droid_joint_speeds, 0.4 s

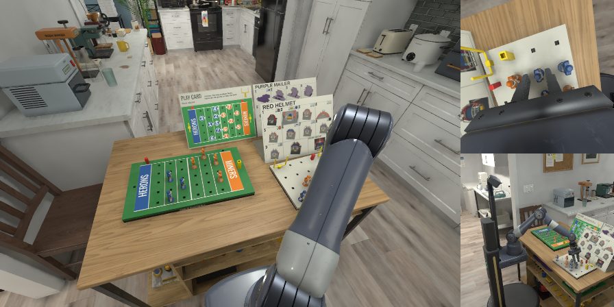R joints 44 53 67 -18 46 53, 459 -462 91, 3 -35 -94, -100 -7 -1, 34. Torso joints 476. Base. Head -14 44. Camera 21 131 726, 70 -18 -69, -25 -97 0

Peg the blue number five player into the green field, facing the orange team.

[0.00, 0.12, 0.01, -0.05, -0.13, 0.06, 0.69, 0.000, 0.000, 0.000, 0.000, 0.00, 0.00]
